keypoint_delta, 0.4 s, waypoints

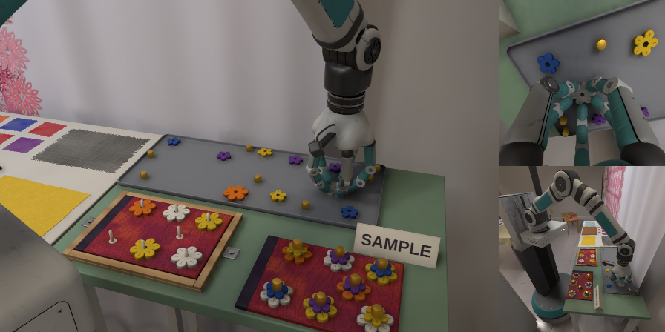R 147 467 684, 0 100 1, -2 -1 100, 30, tips 0 -23 147, 22 -7 147, 13 18 147, -14 20 147, -23 -7 147. Base. Camera 491, -2 53 85, 100 3 0

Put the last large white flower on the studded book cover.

R500502500499500516500501483t500504498i495502497m497496497r504493497l505501497 B500500500
